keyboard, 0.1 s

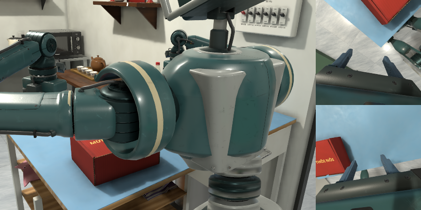R 84 337 1145, -1 100 0, 79 1 62, 70. L -288 316 729, 0 100 1, 91 1 -42, 90. Base. Camera 570, 1 33 94, 100 -3 0

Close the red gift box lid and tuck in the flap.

L> a1 s1
